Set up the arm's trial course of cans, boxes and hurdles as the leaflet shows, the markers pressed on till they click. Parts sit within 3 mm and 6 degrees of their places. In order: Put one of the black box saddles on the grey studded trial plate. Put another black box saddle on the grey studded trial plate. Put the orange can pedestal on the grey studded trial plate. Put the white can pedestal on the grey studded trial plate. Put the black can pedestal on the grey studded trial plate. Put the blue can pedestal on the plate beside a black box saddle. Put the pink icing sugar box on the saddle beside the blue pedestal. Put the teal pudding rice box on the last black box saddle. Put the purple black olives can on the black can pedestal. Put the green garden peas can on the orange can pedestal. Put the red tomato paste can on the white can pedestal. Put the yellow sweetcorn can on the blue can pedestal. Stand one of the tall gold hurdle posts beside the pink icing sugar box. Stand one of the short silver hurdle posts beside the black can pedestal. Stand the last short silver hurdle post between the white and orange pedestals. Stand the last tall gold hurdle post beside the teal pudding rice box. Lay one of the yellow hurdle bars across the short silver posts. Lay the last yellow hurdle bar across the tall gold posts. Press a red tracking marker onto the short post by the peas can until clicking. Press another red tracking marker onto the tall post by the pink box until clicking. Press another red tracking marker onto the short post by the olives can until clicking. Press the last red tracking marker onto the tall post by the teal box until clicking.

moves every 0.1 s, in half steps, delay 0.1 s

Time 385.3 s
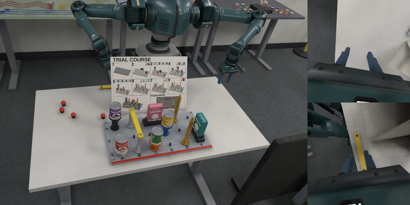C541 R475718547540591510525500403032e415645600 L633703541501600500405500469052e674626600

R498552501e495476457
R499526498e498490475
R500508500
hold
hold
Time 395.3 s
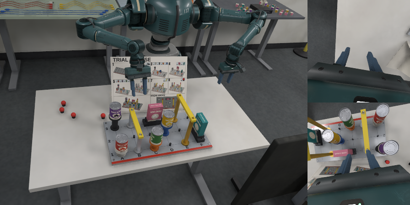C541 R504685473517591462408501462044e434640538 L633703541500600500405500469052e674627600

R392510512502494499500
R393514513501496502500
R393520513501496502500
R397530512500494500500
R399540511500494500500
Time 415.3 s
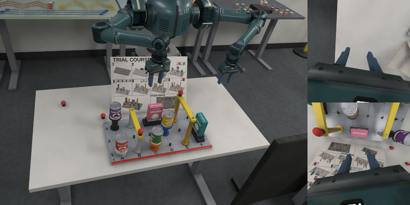C541 R525679488501600500418501442045e458636521 L633703541500600500405500469052e674626600

R400524509501496502500
R400526509501494502500
R400526509500494500500
R400524509500496500500
R400524509500496500500
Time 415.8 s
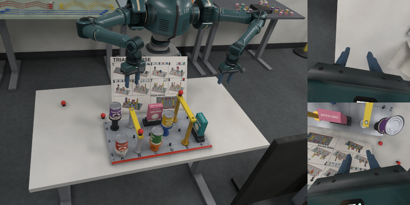C541 R495687491501600500421501438045e434639539 L633703541500600500405500469052e674626600

R400524509501494502500
R399524507501494502500
R399526507500496500500
R400528509500496500500
R402534510500494500500
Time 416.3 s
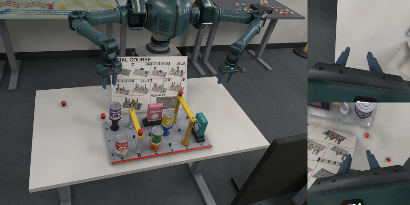C541 R467694493501600500424501435045e422639556 L633703541500600500405500469052e674626600

R404538509500494500500
R403542507500496500500
R405544506501496502500
R406546508501496502500
R406546508498496501500
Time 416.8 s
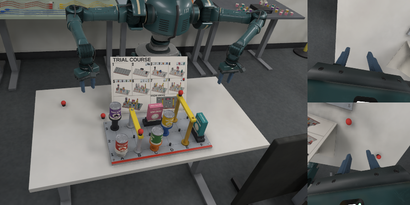C541 R444703495501600500427501431045e418637565 L633703541500600500405500469052e674626600

R406546508498496501500
R408544507500494500500
R417546508
R427546506498496501500
R450544503
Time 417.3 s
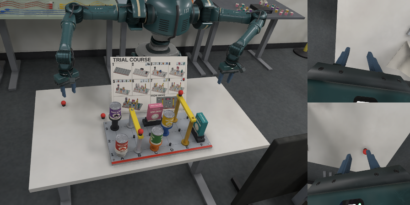C541 R417717497501600500431501428045e417637568 L633703541500600500405500469052e674626600

R475538502
R492524501
hold
R500500500
hold
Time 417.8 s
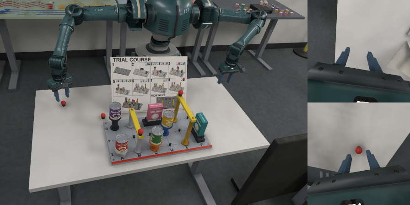C541 R412724498501600499431500427045e418638567 L633703541501600500405500469052e674626600

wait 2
R500518500
R500538500
R500546500
R500542500500500500460
R500528500500500500460
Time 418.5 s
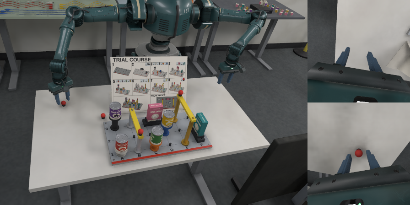C541 R412732498501600500431500427044e419640563 L633703541501600500405500469052e674626600

R500512500500500500460
hold
hold
hold
hold
hold
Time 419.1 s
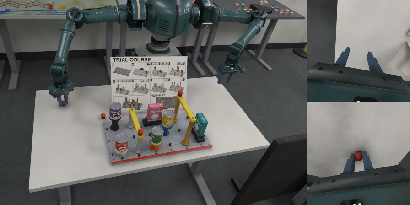C541 R412734498501600500431500427023e419641562 L633703541501600500405500469052e674626600

R502480499
R506460498
R521446494
R539442489
R559444480
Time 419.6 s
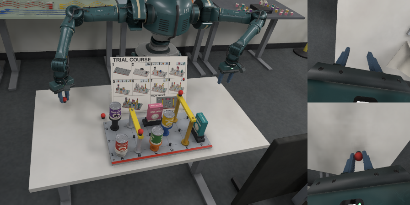C541 R416724496500600499431500427023e418638566 L633703541501600500405500469052e674626600

R576448475
R586450472
R586450472
R586448472
R586450473
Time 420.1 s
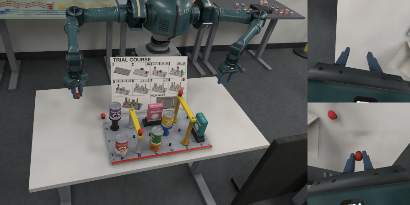C541 R438709489500600500431500427023e420639561 L633703541501600500405500469052e674626600

R586450473
R586450472
R584450472
R586450472e532500446
R586450472e537498444
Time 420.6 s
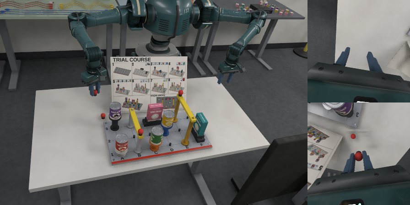C541 R462696482501600500431500427023e426641549 L633703541501600500405501469052e674626600

R586450472e540494445
R586456473e547496442
R590464472
R594480470
R595494468
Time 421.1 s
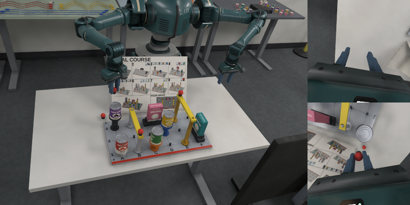C541 R486685474501600500431501427023e440640533 L633703541501600500405501469052e674626600

R587508471
R576522475
R551540483
R529556491
R511556495
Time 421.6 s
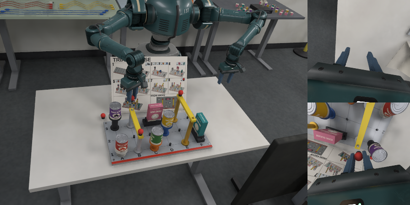C541 R503693468501600500431501427023e452644524 L633703541501600500405500469052e674626600

R502546499
R500526500
hold
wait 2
R500502500
R500506500
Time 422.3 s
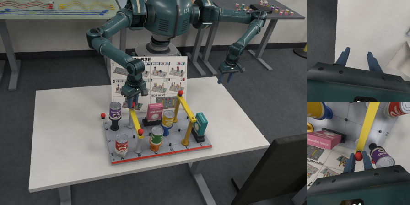C541 R503699468501600500431501427023e453646524 L633703541501600500405500469052e674626600

R498510501
R500512500
R500512500
R501512502
R500512500
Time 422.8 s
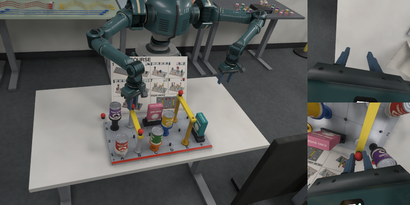C541 R503702468501600500431501427023e453647524 L633703541501600500405500469052e674626600

R500510500
R500516500
R500520500
R500522500
hold
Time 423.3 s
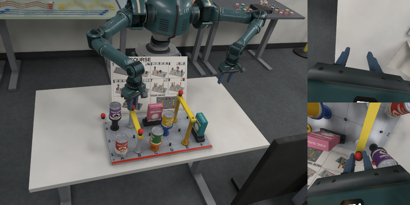C541 R503703468501600499431500428023e453648524 L633703542500600500405500469052e674626600

hold
R498514501
R498510501
R500506500
R501504502
hold
